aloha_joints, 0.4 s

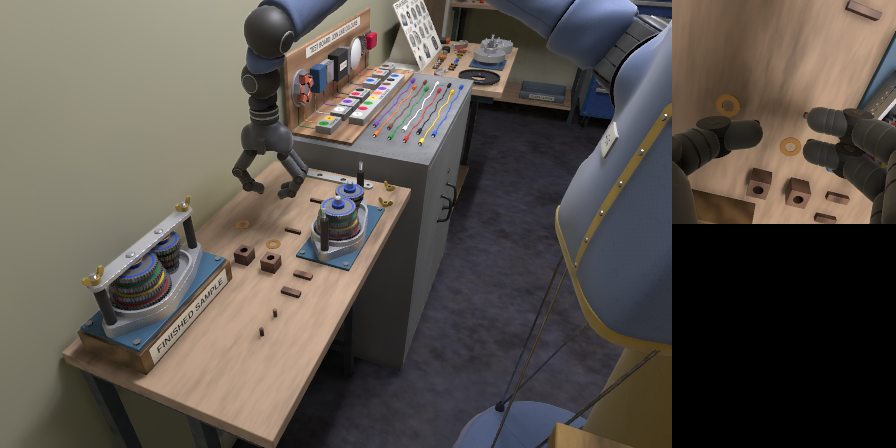R joints 116 28 -123 102 -66 18 -21, 783 -144 91, 0 0 -100, -100 -4 0, 34, tips 0 -29 158, 15 28 160, -15 28 160. Torso joints 644. Base. Camera 468 725 656, 15 -80 -58, -98 -19 0
[2.022, 0.481, -2.150, 1.773, -1.146, 0.314, -0.366, 0.22, 0.000, -0.029, 0.158, 0.015, 0.028, 0.160, -0.015, 0.028, 0.160, 0.644, 0.000, 0.000, 0.000]

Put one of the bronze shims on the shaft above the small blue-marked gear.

[1.933, 0.387, -2.193, 1.570, -1.098, 0.323, -0.547, 0.23, 0.000, -0.029, 0.158, 0.015, 0.028, 0.160, -0.015, 0.028, 0.160, 0.644, 0.000, 0.000, 0.000]
